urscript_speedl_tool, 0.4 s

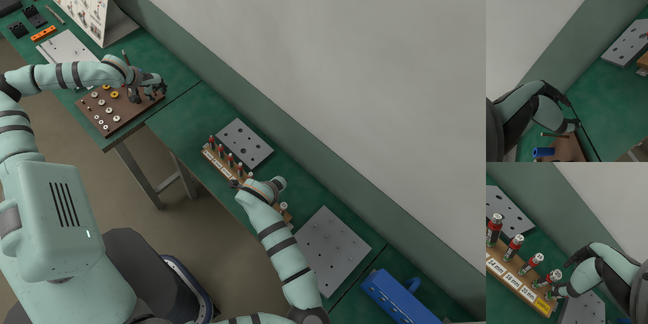R 86 902 356, 0 100 1, 73 -1 69, 22, tips 12 15 105, 13 63 106, 5 36 62. L -285 884 700, 0 100 0, -73 0 -68, 17, tips 13 -19 104, 13 -60 106, 5 -37 62. Base. Camera 1836, 0 89 45, 100 0 0

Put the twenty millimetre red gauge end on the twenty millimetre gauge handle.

speedl(in_tool([-0.069, -0.072, -0.145, 0.00, 0.00, 0.00]), a=5) # right
rq_move(185) # right
set_thumb([0.000, 0.000, 0.000]) # right
set_index([0.000, 0.000, 0.000]) # right
set_middle([0.000, 0.000, 0.000]) # right
speedl(in_tool([-0.001, 0.000, 0.000, 0.00, 0.00, 0.00]), a=5) # left
rq_move(200) # left
set_thumb([0.000, 0.000, 0.000]) # left
set_index([0.000, 0.000, 0.000]) # left
set_middle([0.000, 0.000, 0.000]) # left
set_base([0.000, 0.000, 0.000])
